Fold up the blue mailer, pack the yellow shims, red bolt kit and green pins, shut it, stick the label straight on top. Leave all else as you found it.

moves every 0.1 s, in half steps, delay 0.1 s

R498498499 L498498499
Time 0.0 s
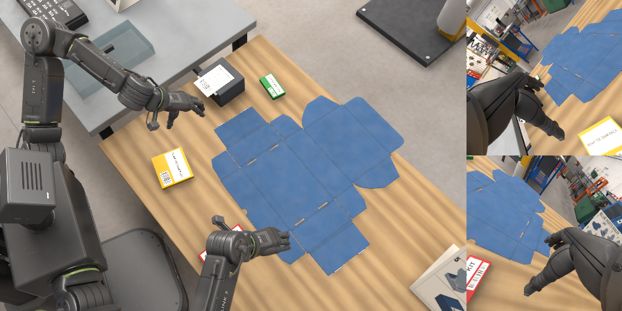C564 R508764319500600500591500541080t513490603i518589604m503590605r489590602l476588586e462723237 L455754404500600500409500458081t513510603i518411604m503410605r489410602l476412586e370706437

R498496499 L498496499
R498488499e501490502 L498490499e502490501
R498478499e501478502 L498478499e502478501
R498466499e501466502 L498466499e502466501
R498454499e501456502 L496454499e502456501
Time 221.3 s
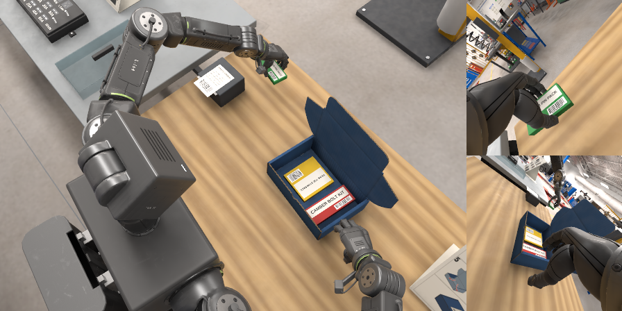C564 R556763318497599517481483597061t512502604i517576606m503576605r489577602l477578591e544708219 L520776462500600499412500452045t513490604i517433605m503433605r489433602l477437592e436696430

L489498466500514500500
L480498436500530500500
L474498413500542500500
L471496406500544500500
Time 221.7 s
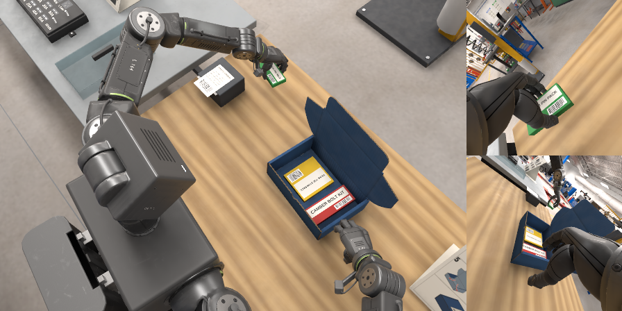C564 R556763318496599517481483597061t512502604i517576606m503576605r489577602l477578591e544708219 L518776457500600500409500458045t513490604i517433605m503433605r489433602l477437592e434696430

L470496404500546500500
L470498404500546500500
L472498402500546500500
L472498402498546499500
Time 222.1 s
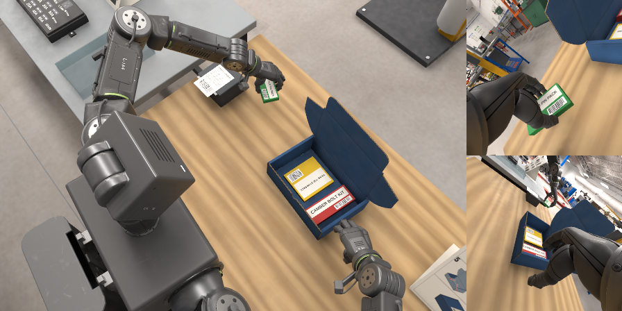C564 R556763318497599517481483597061t512502604i517576606m503576605r489577602l477578591e544708219 L514776442500600501401500483045t513490604i517433605m503433605r489433602l477437592e426695431

L472498402497546501500e481496499
L473498403497546501500e493494500
L485500404499546502500
L504500404500546500500
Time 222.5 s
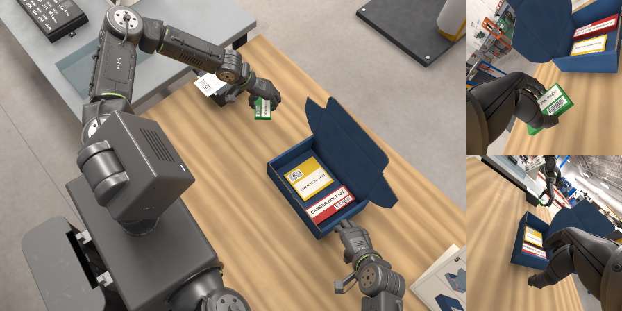C564 R556763318497599517481483597061t512502604i517576606m503576605r489577602l477578591e544708219 L510776427500600500400500507045t513490604i517433605m503433605r489433602l477437592e422695430

L528500403500548500500
L546498406498546499500
L558498406498546499500
L562498407500546500500e590512490
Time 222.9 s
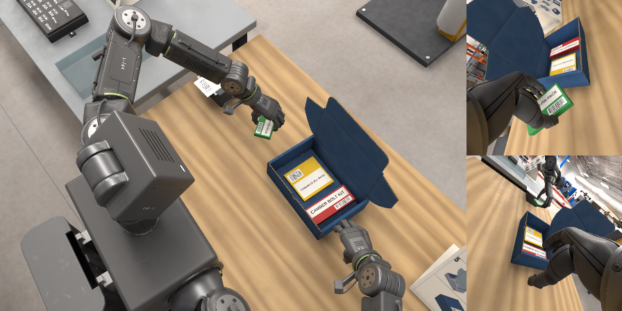C564 R556763318497599517481483597061t512502604i517576606m503576605r489577602l477578591e544708219 L513776410500600501407500537045t513490604i517433605m503433605r489433602l477437592e428695431

L562498407500546500500e596514485
L562498407500546500500e591516482
Re503500502 L562498407498544499500e591522474
L563498409498544499500e593528468
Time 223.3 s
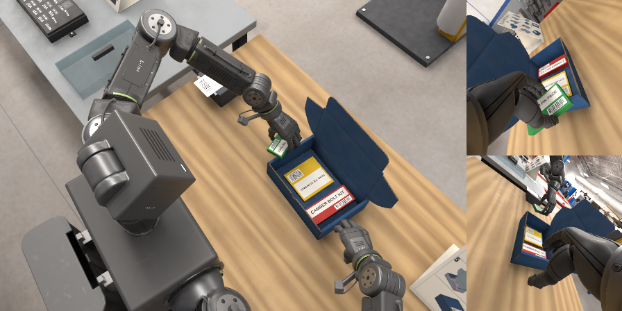C564 R556763318497599517481483597061t512502604i517576606m503576605r489577602l477578591e544708219 L524776394500600501421499561045t513490604i517433605m503433605r489433602l477437592e444697428

L563496409498544499500e592526463
L558498413499542497500
L539498437499530497500
L519498467
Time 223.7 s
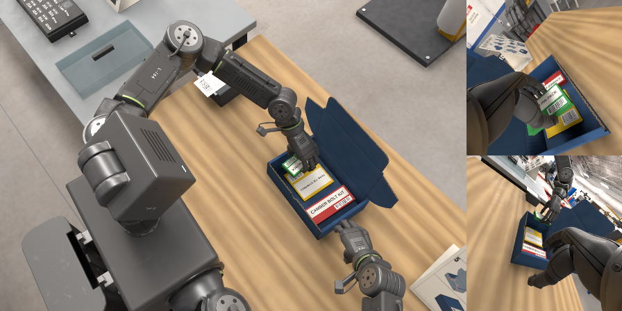C564 R556763318497599517481483597061t512502604i517576606m503576605r489577602l477578591e544707219 L535776379500600500439500579045t513490604i517433605m503433605r489433602l477437592e460702423

hold
hold
L497498501
L498498499500500500500
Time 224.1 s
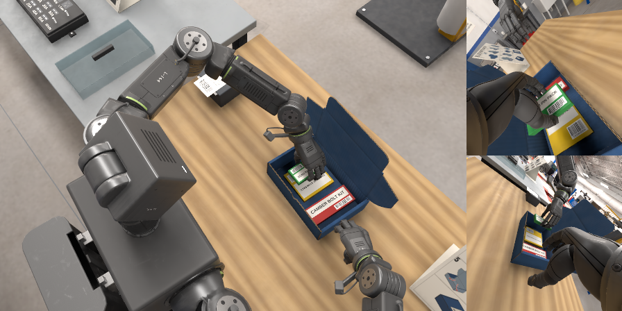C564 R556763318497599517481483597061t512502604i517576606m503576605r489577602l477578591e544707219 L538776374500600500445500583045t513490604i517433605m503433605r489433602l477437592e463703421

hold
hold
L517518514
L534540525
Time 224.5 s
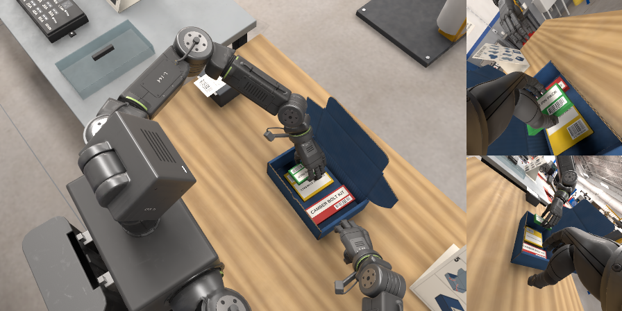C564 R556763318496599517481483597061t512502604i517576606m503576605r489577602l477578591e544707219 L538776374500600500445500583045t513490604i517433605m503433605r489433602l477437592e463703421

L532566524
L517582514
L504588505e516556472
L497586501e513552473
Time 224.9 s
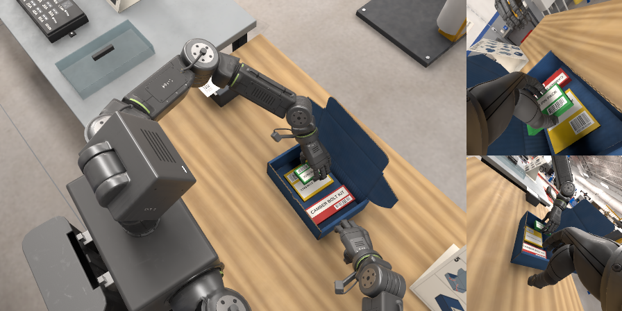C564 R556763318497599517481483597061t512502604i517576606m503576605r489577602l477578591e544707219 L543785378500600499445500583045t513490604i517433605m503433605r489433602l477437592e467711417

L496568499
L496550499
L497528501
hold
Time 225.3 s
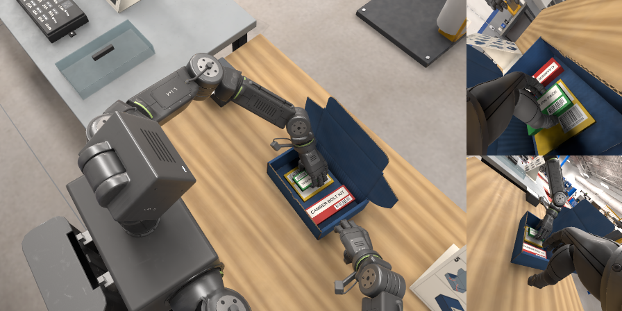C564 R556763318497599517481483597061t512502604i517576606m503576605r489577602l477578591e544707219 L543798378500600500445500583045t513490604i517433605m503433605r489433602l477437592e468719413

hold
hold
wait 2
L496498502
hold
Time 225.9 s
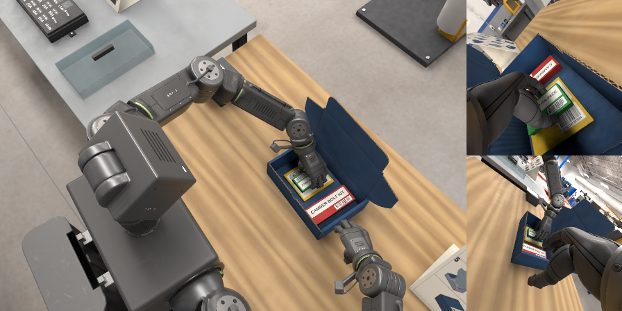C564 R556763318497599517481483597061t512502604i517576606m503576605r489577602l477578591e544707219 L543800378500600500445500583045t513490604i517433605m503433605r489433602l477437592e469720412

L496500502
hold
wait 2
Lt499482497i500510499m500506499r500502500
Lt500494500i500503500m500502500r500501500
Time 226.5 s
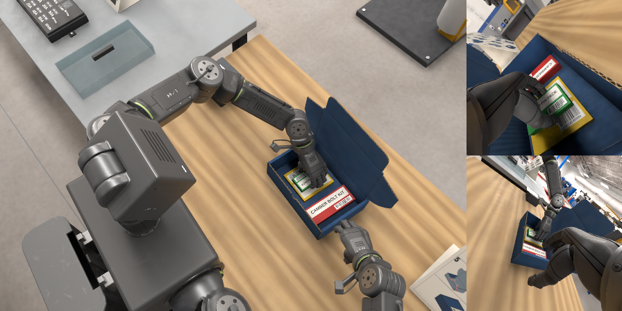C564 R556763318497599517481483597061t512502604i517576606m503576605r489577602l477578591e544707219 L543800378500600500445500583045t513490604i518433605m503433605r489433602l477437592e468720412

Lt500501500i500499500m500499500r500499500l500499500
Lt500501500i500499500m500499500r500499500l500498500
Lt500501500i500498500m500498500r500498500l500497500
Lt500502500i500497500m500497500r500497500l500497500
Lt500505500i500495500m500495500r500495500l500495500
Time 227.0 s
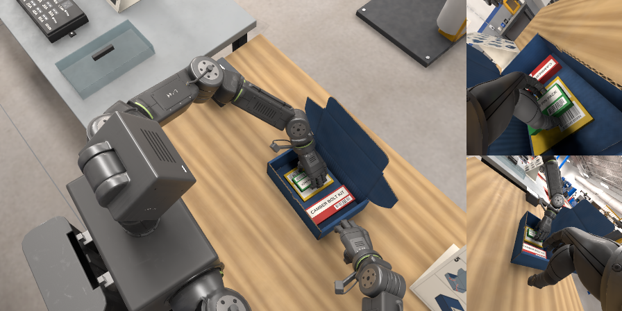C564 R556763318497599517481483597061t512502604i517576606m503576605r489577602l477578591e544707219 L543800378500600500445500583049t513492604i518431605m503431605r489431602l477435592e468720412

Lt500503500i500497500m500497500l500492500
Lt500501500
hold
Lt500499500l500498500
L497498501
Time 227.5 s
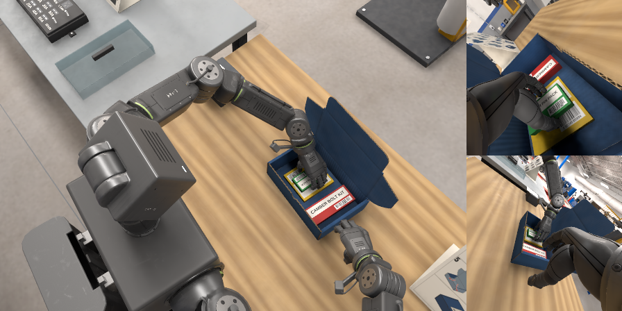C564 R556763318497599517481483597061t512502604i517576606m503576605r489577602l477578591e544707219 L543800378500600500445500583056t513495605i518427605m503427605r489427602l477425592e468720412

Lt500499500
hold
L497494501
L497480501
L497456501
L498420499
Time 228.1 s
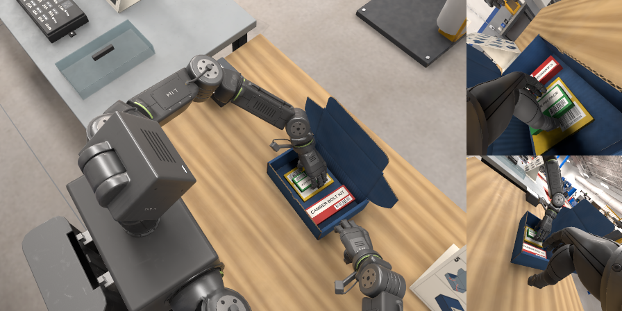C564 R556763318496599517481483597061t512502604i517576606m503576605r489577602l477578591e544707219 L543798378500600500445500583055t513495604i518427605m503427605r489427602l477425592e468720413

L493392503500498500500e486432532
L468388515495490497500e456426548
L439404534491482492500e417432560
L409424550486472488500e376452564
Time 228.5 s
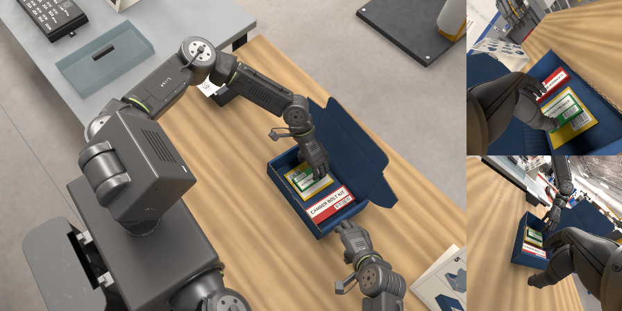C564 R556763318496599517481483597061t512502604i517576606m503576605r489577602l477578591e544707219 L541781380502600499442502581055t513495604i518427605m503427605r489427602l477425592e465709418

L390436561486466486500e349464558
L380444565484462484500e333470545
L376446564482462483500
L377448562481462485500
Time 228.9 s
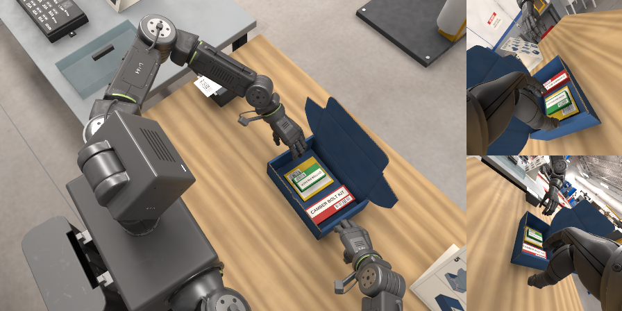C564 R556763318496599517481483597061t512502604i517576606m503576605r489577602l477578591e544707219 L523770390512599493428514568055t513495604i518427605m503427605r489427602l477425592e441701429

L384450560483464486500
L417466541488474489500
L457482522
hold
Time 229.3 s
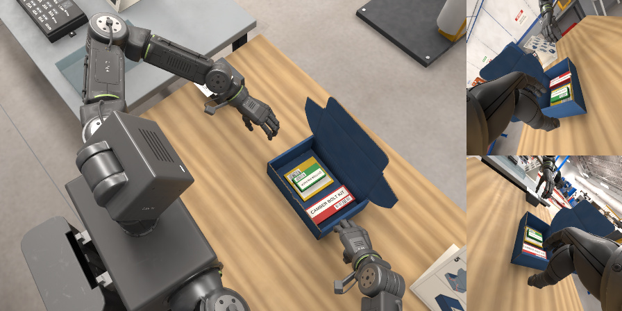C564 R556763318497599517481483597061t512502604i517576606m503576605r489577602l477578591e544707219 L506762399522597488418526552055t513495604i518427605m503427605r489427602l477425592e412699429

hold
hold
hold
hold
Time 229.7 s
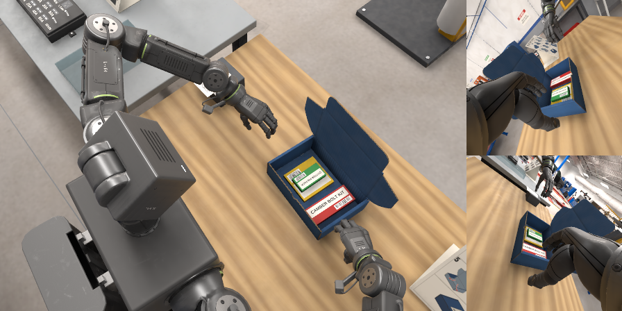C564 R556763318496599517481483597061t512502604i517576606m503576605r489577602l477578591e544707219 L506763399522597487418526551055t513495604i518427605m503427605r489427602l477425592e410699429

hold
L497500498
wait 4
Lt500502500i500497500m500499500
L498498499t500506500i500492500m500495500r500497500l500499499
